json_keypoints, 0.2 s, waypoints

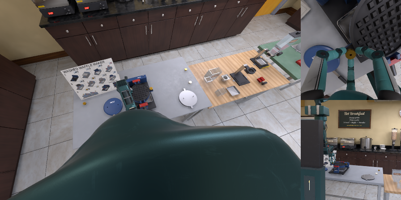R 550 47 133, 0 -14 -99, -88 -47 6, 27, tips 0 -23 152, 19 11 152, -18 11 151. Base. Camera 88 -17 905, 41 -13 -90, -30 -95 0
{"arm": {"points": [549.1, 64.7, 252.2, 570.6, 58.4, 131.9, 528.8, 36.3, 135.0], "thumb": [0.0, -22.6, 152.0], "index": [19.4, 11.2, 152.2], "middle": [-18.2, 10.5, 151.2]}, "base": [0.0, 0.0, 0.000]}

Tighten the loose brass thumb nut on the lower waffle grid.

{"arm": {"points": [550.0, 65.6, 254.0, 564.9, 68.4, 132.3, 535.8, 26.9, 138.5], "thumb": [0.0, -23.6, 151.9], "index": [21.1, 12.2, 152.2], "middle": [-19.1, 11.2, 151.3]}}
